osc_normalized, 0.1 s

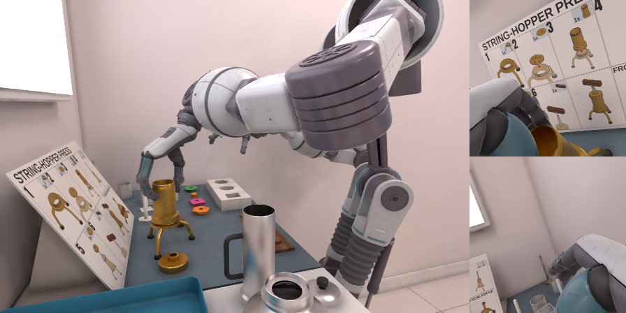R 474 -80 1030, 38 76 -52, 92 -25 30, 119, tips 21 -14 152, 30 130 154, 6 130 155. L 559 352 975, 0 -1 -100, -60 -80 0, 51, tips 21 -23 153, 30 -95 154, 6 -94 154. Base. Camera 261 1010 1192, 16 -97 -19, -99 -17 -1

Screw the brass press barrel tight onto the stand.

[0.000, 0.000, 0.000, 0.000, 0.000, 0.000, -1.00, 0.000, 0.000, 0.000, 0.000, 0.000, 0.000, 0.000, 0.000, 0.000, 0.005, 0.000, -0.002, -0.002, 0.003, -0.314, 0.41, 0.000, 0.000, 0.000, 0.000, 0.000, 0.000, -0.004, 0.010, 0.001, 0.000, 0.000, 0.000]
